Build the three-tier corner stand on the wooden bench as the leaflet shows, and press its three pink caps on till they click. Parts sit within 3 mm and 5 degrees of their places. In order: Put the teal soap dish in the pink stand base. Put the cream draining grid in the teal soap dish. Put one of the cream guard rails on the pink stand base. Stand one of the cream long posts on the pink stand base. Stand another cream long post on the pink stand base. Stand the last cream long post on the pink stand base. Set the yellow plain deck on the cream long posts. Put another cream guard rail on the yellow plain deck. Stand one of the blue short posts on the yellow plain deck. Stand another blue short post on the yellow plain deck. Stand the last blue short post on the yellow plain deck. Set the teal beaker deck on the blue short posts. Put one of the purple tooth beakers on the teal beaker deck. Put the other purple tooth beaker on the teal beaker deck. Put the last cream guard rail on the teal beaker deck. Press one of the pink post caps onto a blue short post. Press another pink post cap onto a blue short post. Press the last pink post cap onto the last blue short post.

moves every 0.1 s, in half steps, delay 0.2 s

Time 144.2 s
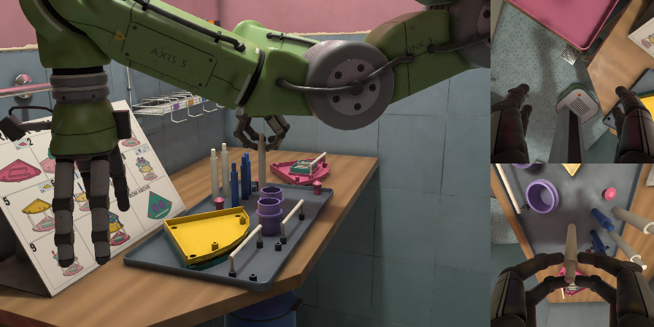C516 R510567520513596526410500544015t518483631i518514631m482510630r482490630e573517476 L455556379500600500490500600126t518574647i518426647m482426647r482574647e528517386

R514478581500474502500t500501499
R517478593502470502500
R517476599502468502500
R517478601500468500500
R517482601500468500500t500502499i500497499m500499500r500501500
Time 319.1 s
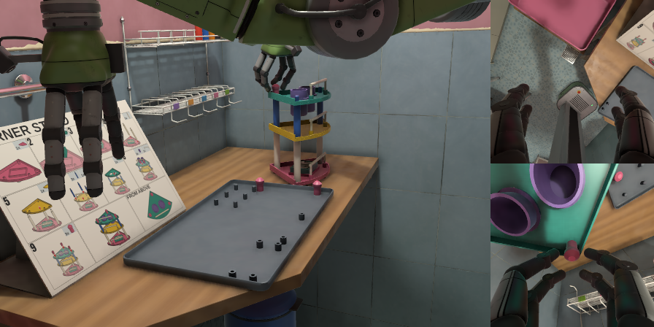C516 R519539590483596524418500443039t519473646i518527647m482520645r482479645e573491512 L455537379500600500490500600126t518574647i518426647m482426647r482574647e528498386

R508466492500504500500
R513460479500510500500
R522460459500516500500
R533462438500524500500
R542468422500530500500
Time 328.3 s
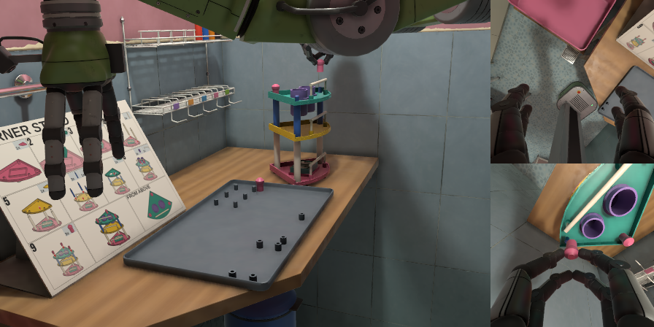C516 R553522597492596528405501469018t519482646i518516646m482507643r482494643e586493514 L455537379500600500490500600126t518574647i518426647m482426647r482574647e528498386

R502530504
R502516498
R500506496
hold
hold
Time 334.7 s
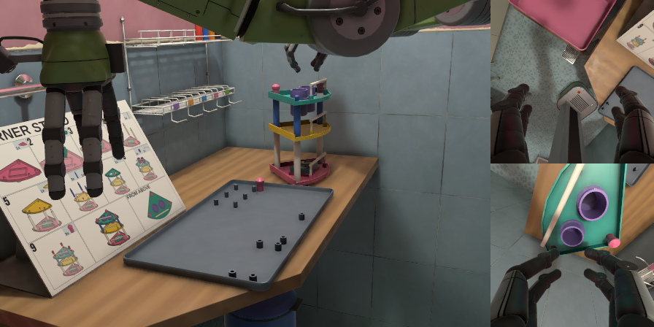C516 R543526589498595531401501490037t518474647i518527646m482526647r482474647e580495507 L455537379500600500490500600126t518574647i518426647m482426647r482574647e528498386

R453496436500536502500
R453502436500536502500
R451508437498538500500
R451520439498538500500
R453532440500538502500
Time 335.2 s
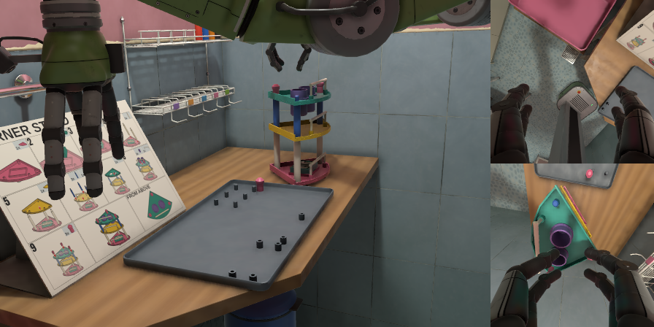C516 R529524571508595530404500526037t518474647i518527646m482526647r482474647e573493500 L455537379500600500490500600126t518574647i518426647m482426647r482574647e528498386

R455548440500538502500
R457560444498536502500
R463578452498532502500
R470590460500530502500
R478600469500526500500
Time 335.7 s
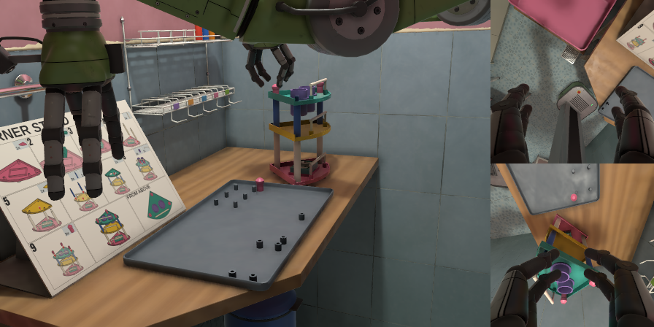C516 R517534556517595525418500557037t518474647i518527646m482526647r482474647e566491494 L455538379500600500490500600126t518574647i518426647m482426647r482574647e528498386

R485602477500522502500e484534499 Le498498500
R489606485500518502500e488538501 Le498496500
R493606490500516502500
R496598494500514502500
R500590496500512504500
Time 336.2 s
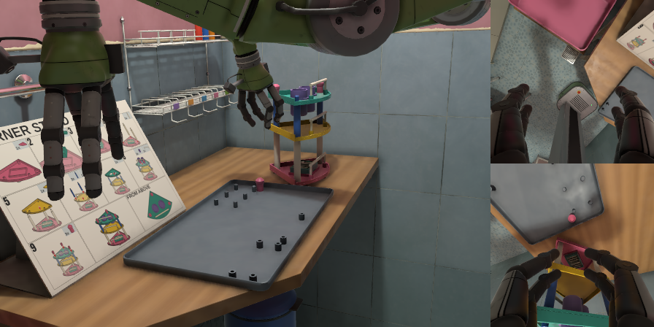C516 R511560548523595520433501574037t518474647i518527646m482526646r482474647e561498493 L455538379500600500490500600126t518574647i518426647m482426647r482574647e528497386

R500574498502508504500
R502562500502506502500
R500544500
R502532500
R502516500
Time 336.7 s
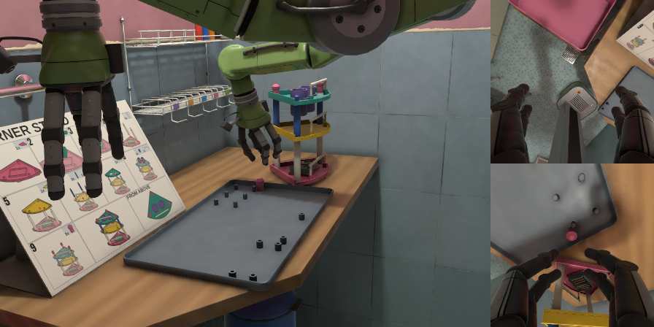C516 R510581547525595518441500581037t518474647i518527646m482526646r482474647e557501495 L455537379500600500490500600126t518574647i518426647m482426647r482574647e528497386

hold
R504498500500500502500
hold
hold
R502504500
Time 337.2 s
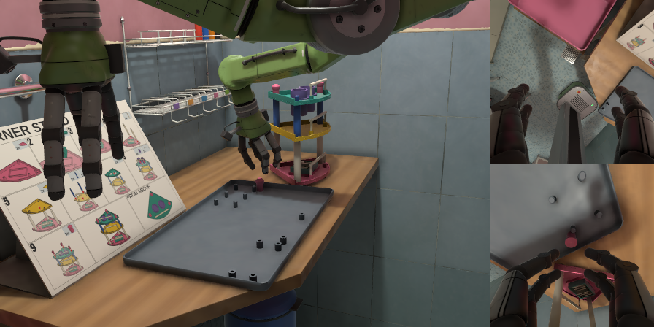C516 R510586547524595518442500581037t518474647i518527646m482526646r482474647e556502496 L455538379500600500490500600126t518574647i518426647m482426647r482574647e528497386

R504512500
R504520500
R504522500
R502522500
R504522500
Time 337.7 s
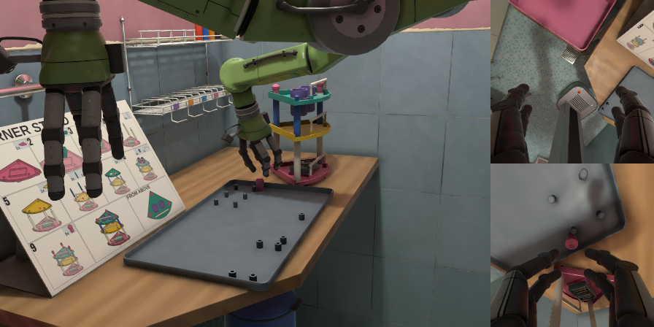C516 R510588547524595518442500581037t518474647i518527646m482526646r482474647e556502496 L455538379500600500490500600126t518574647i518426647m482426647r482574647e528497386

R502518500
R502514498
R502506498
R504502500
hold
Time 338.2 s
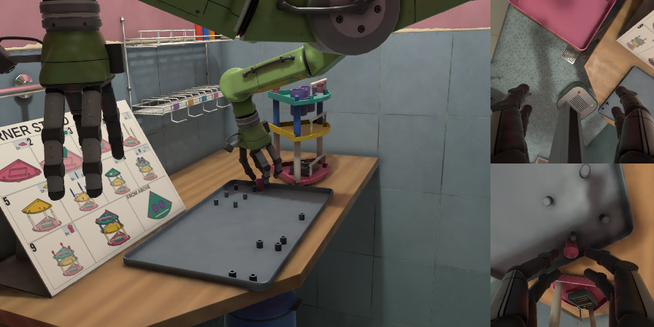C516 R510594547524595518442500581037t518474647i518527646m482526646r482474647e554502498 L455537379500600500490500600126t518574647i518426647m482426647r482574647e528497386

R502498500
Rt500504500i500498500m500497500r500503500
Rt500509500i500492500m500492500r500508500
Rt500504500i500497500m500497500r500502500
Rt500505498i500492498m500493498r500507498
Rt500503500i500498500m500498500r500502500
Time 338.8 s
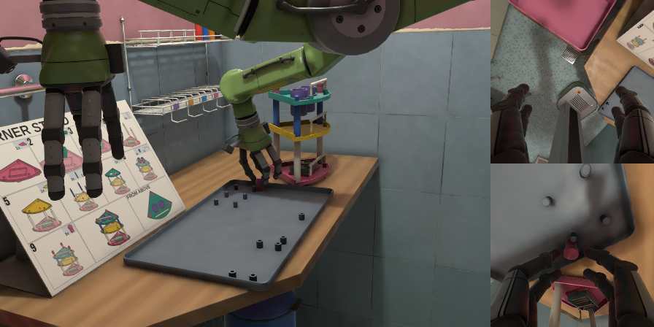C516 R510594547524595518442500581032t518477647i518525646m482524647r482476647e554502498 L455538379500600500490500600126t518574647i518426647m482426647r482574647e528497386

Rt500505500i500496500m500496500r500504500
Rr500503501
Rt500499500i500501501m500496501r500504501
Rt500503499i500496499m500498499r500503499
R504498500498500500500t500507497i500491497m500493497r500507497
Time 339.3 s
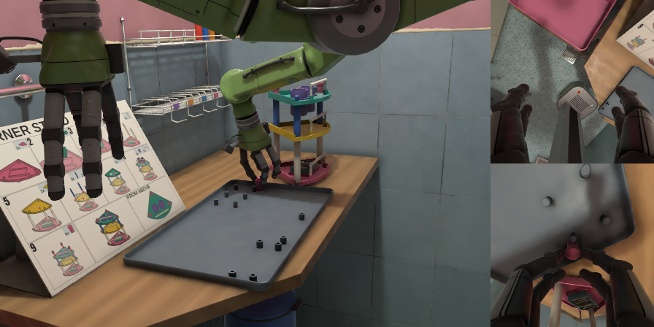C516 R510594547524595518442500581021t518483647i518520646m482518646r482482646e554502498 L455537379500600500490500600126t518574647i518426647m482426647r482574647e528497386

Rt500511496i500486495m500489495r500511495
Rr500509496
Ri500486496m500493498r500507498
R502494498i500486495r500503499
R502490498m500498500
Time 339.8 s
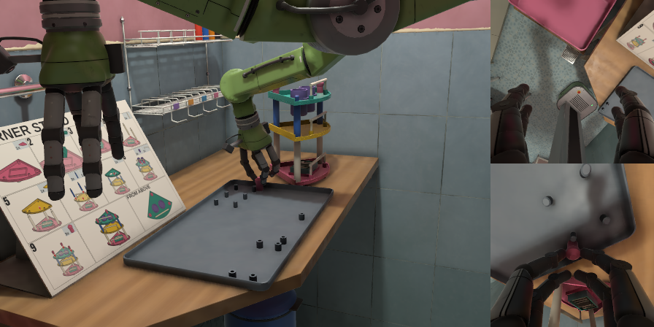C516 R510594547524596517442500581018t518485646i518519646m482508643r482492643e554502498 L455538379500600500490500600126t518574647i518426647m482426647r482574647e528497386

R502480498
R504470500
R504464500
R504466500
R502478498i500488495m500499499r500501499
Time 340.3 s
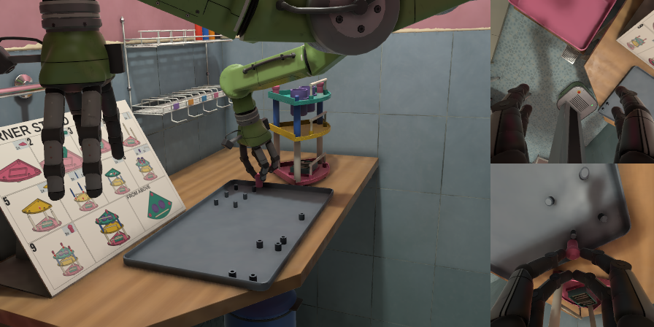C516 R510591547524596517442500581018t518485646i518518646m482507643r482493643e555502497 L455538379500600500490500600126t518574647i518426647m482426647r482574647e528497386

hold
R502498500500500500500
hold
R504496500i500486496r500502500
R504484498500498500500
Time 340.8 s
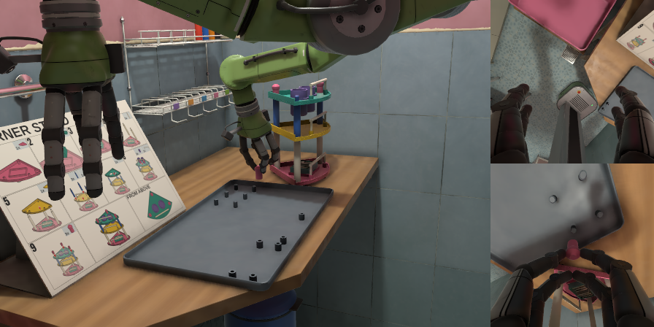C516 R510586547524596517442500581018t518485646i518519646m482507643r482493642e557502496 L455538379500600500490500600126t518574647i518426647m482426647r482574647e528497386

R504466498500496500500
R502444500500492500500
R504428500500486500500
R506412500500480500500
R508398500500474500500e521490485
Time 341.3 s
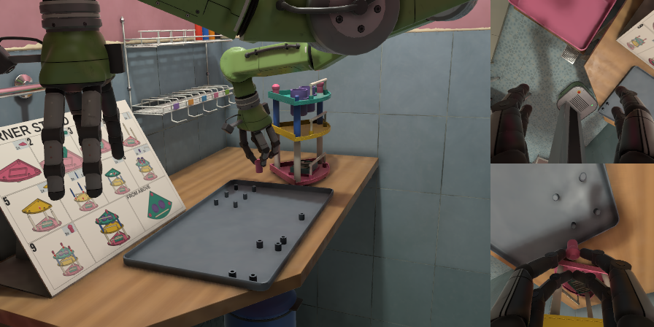C516 R510580547523596518439500579018t518485646i518518646m482507643r482493643e559502495 L455538379500600500490500600126t518574647i518426647m482426647r482574647e528497386

R512390503500470498500e521488487
R516390505500468498500
R520398507500466498500
R523406509500464498500
R529420510500464498500
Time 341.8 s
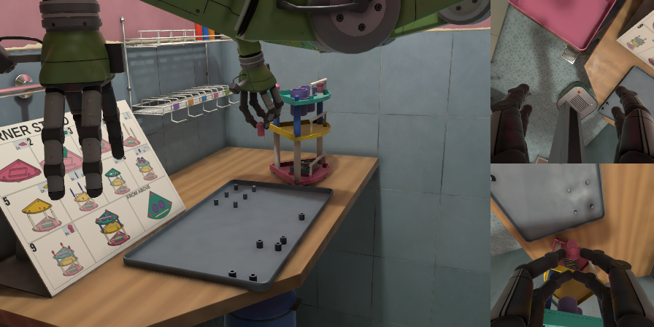C516 R512554548518596524422499563018t518485646i518518646m482507643r482493643e565499491 L455537379500600500490500600126t518574647i518426647m482426647r482574647e528497386

R533432512500464498500
R535446514500462498500
R537456514500462500500
R539464514500464500500
R539466516500464500500
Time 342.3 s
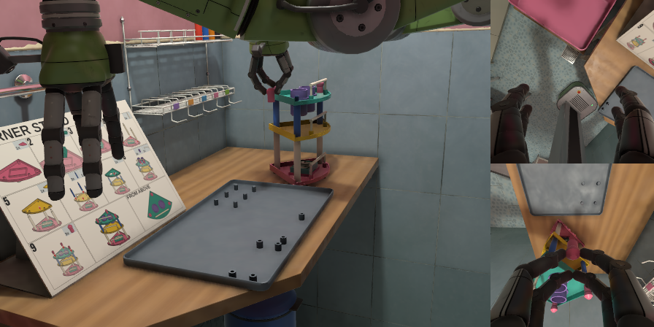C516 R518535551509595529406499534018t518485646i518518646m482507643r482493643e572497489 L455538379500600500490500600126t518574647i518426647m482426647r482574647e528497386

R539472516500462498500
R539482516502462498500
R539494516502464500500
R537504516500466500500
R527518511500478500500
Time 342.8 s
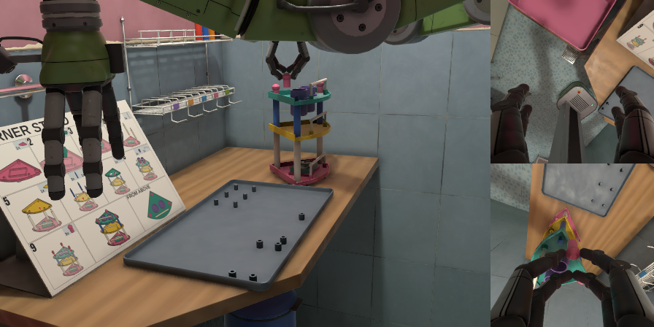C516 R528527555499595531400499501018t518485646i518518646m482507643r482493643e580499488 L455537379500600500490500600126t518574647i518426647m482426647r482574647e528497386

R512526503500490500500
R504518500
hold
hold
hold
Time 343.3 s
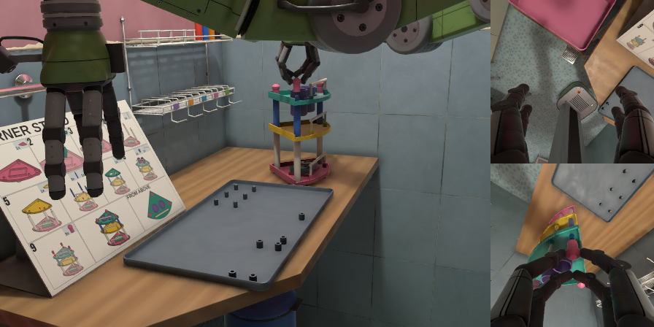C516 R532531557494595530401499484018t518485646i518518646m482507643r482493643e584503487 L455537379500600500490500600126t518574647i518426647m482426647r482574647e528497386

R504502500
R504504502500500502500
R504506502
R502506500
R502510498
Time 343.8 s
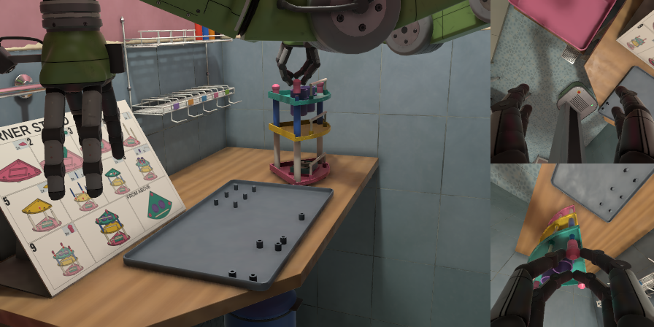C516 R533532558493595530401498484018t518485646i518518646m482507643r482493643e585504487 L455537379500600500490500600126t518574647i518426647m482426647r482574647e528497386

R502512498e502510502
R502518498e500514500
R502520500e502512500
R502516500e502510500 Le498498500
R502510500
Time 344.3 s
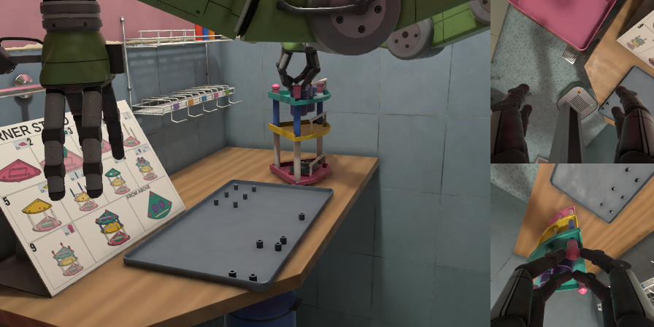C516 R533535557493595530401498484018t518485646i518518646m482507643r482493643e585506487 L455538379500600500490500600126t518574647i518426647m482426647r482574647e528497386

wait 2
R502500498
hold
Rt500511496i500483493m500495498r500504497
Rt500519492i500472487m500485493r500515492
R502502500t500525488i500464480m500477487r500523486
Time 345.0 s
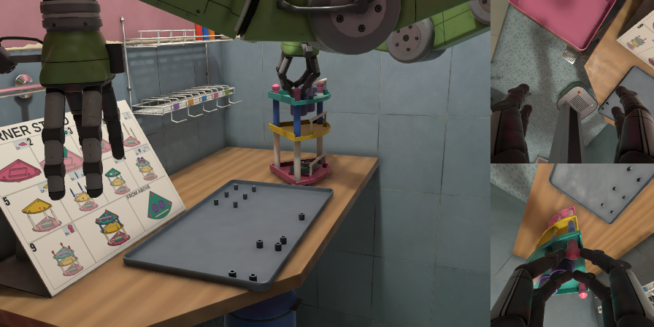C516 R533537557493595530401498484018t518485646i518518646m482507643r482493643e585508486 L455537379500600500490500600126t518574647i518426647m482426647r482574647e528497386

R502506500m500478487
R502510498t500525488i500464480m500478487
R502516498t500524488i500465481r500521488
R502522500i500465482m500479488r500520488
R504526500498500500500
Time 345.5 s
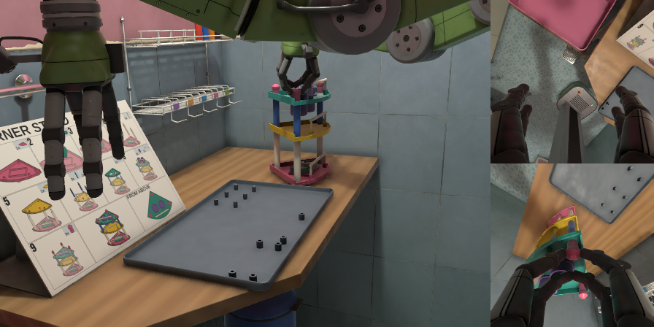C516 R533538558493595530401498484016t518486646i518518646m482505642r482495642e585508486 L455537379500600500490500600126t518574647i518426647m482426647r482574647e528497386

R504530500
R502532500
hold
R502532502
Rt500524488i500464481m500478487r500522487
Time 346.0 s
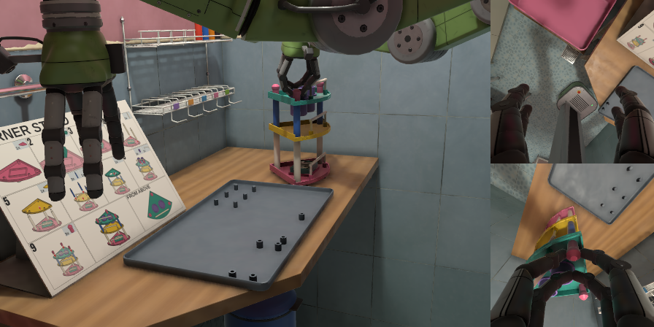C516 R532539557492595530401497484016t518486645i518518646m482505642r482495642e586508486 L455537378500600500490500600126t518574647i518426647m482426647r482574647e528497386

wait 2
R504522500
R504514500
R502508502
R502502502
R502502500
hold
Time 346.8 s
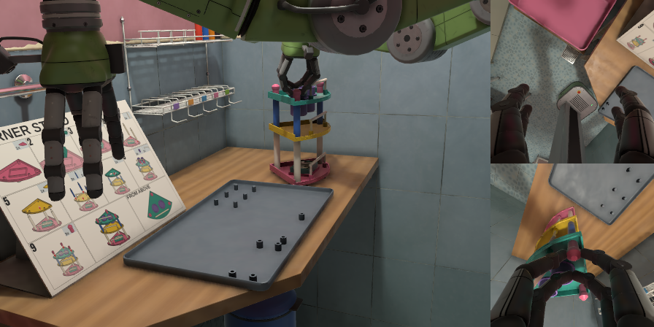C516 R533538557492595529401497484016t518487645i518519646m482505642r482495642e585508487 L455538379500600500490500600126t518574647i518426647m482426647r482574647e528497386

hold
Rt500519491i500471487m500483490r500517490
Rt500507497i500490497m500494497r500506497
Rt500499500i500501500m500501500r500499500
Rt500499500m500501500r500499500
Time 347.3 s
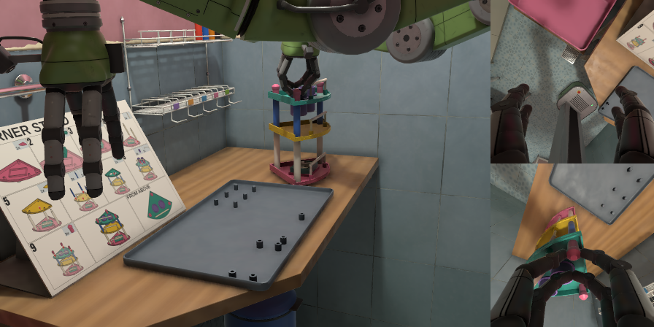C516 R533538557493595530401498484016t518486646i518518646m482505642r482495642e585508486 L455537379500600500490500600126t518574647i518426647m482426647r482574647e528497386

Rt500498500i500501500m500501500r500499500
Rt500498500i500501500m500502500r500498500
Rt500494500i500505500m500508501r500492501
Rt500491500i500509500m500513502r500486502
Ri500507500m500514503r500486503
Rt500496501i500503501m500511503r500489503
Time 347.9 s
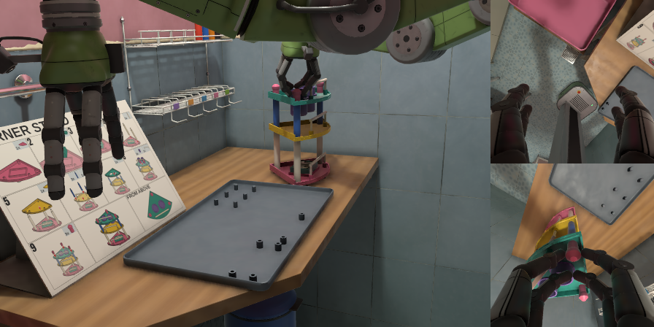C516 R533539558493595530401498484024t518482646i518522646m482509643r482491643e586508486 L455537379500600500490500600126t518574647i518426647m482426647r482574647e528497386

R502496498i500498500m500507502r500493502
R502484498
R502470496500498500500
R499466480500490500500i500499500
R496470462500480500500
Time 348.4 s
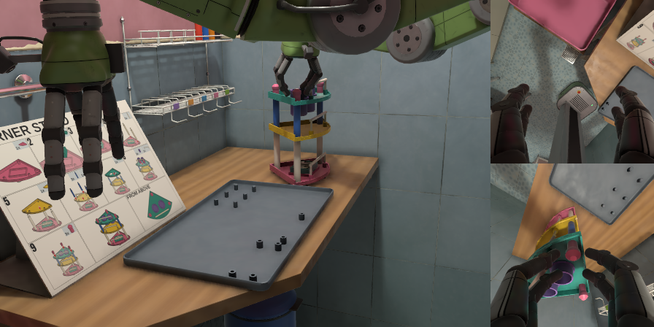C516 R533538557493595530401498484036t518475647i518527646m482524646r482476646e586507486 L455537379500600500490500600126t518574647i518426647m482426647r482574647e528497386

R495474446500470498500
R495478436500464498500
R494484430500462498500
R494490428500460500500
R492494430500460498500
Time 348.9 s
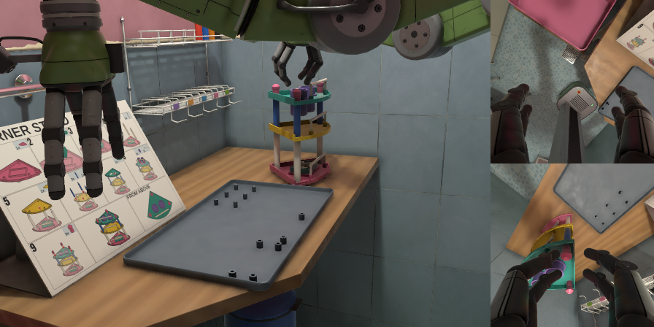C516 R531531549489595529405498468035t518475647i518526646m482525646r482475646e588506482 L455537379500600500490500600126t518574647i518426647m482426647r482574647e528497386

R490496430498460498500
R492496430498462498500
R492498430498462498500
R492498430500462500500
R494500434500464500500e515508481
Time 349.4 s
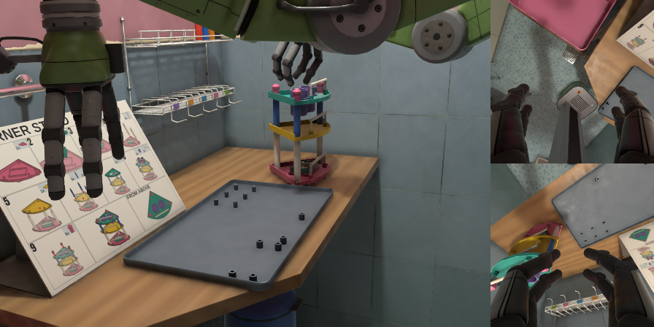C516 R529529529480595523424500435035t518475647i518526646m482525646r482475646e594507473 L455537379500600500490500600126t518574647i518426647m482426647r482574647e528497386

R495500446500470498500e513506487
R496500460498478498500e508502492
R499500480498488500500e502500496
hold
R502500500
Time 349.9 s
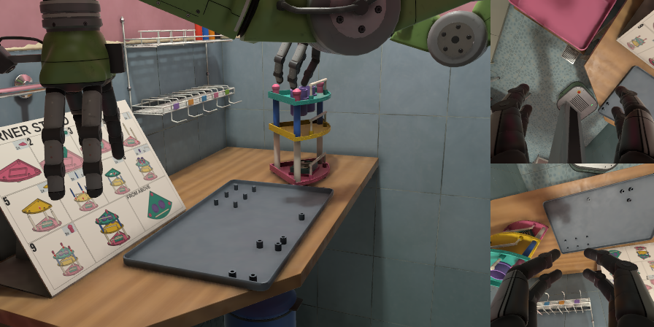C516 R526528514475595517445501416035t518475647i518526646m482525646r482475646e598509469 L455537379500600500490500600126t518574647i518426647m482426647r482574647e528497386

hold
hold
hold
hold
hold
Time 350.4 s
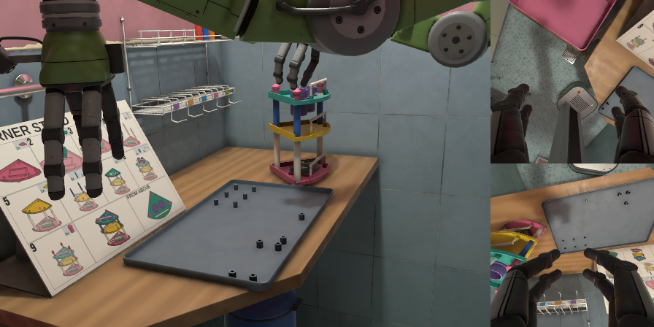C516 R526528513475595516447500415035t518475647i518526646m482525646r482475646e598509469 L455538379500600500490500600126t518574647i518426647m482426647r482574647e528497386

hold
hold
hold
hold
hold
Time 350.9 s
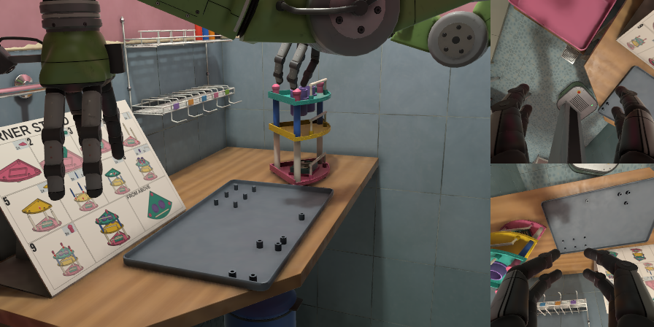C516 R526528513475595516447500415035t518475647i518526646m482525646r482475646e598509469 L455538379500600500490500600126t518574647i518426647m482426647r482574647e528497386

done
